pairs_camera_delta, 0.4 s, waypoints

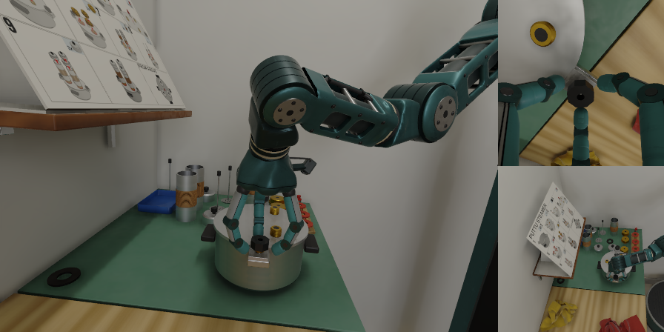R 18 122 420, -7 97 22, 5 23 -97, 43, tips 0 -30 152, 26 15 152, -26 15 152. Base. Camera 341, 7 -97 -22

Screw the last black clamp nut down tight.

position x=+0 y=+1 z=+0 rotation rx=+0.9 ry=-11.2 rz=-2.6 grip=-17 thumb thumb_x=+0 thumb_y=+8 thumb_z=-2 index index_x=-11 index_y=-6 index_z=-3 middle middle_x=+12 middle_y=-7 middle_z=-3 | base forward=+0 left=+0 turn_left=+0.0
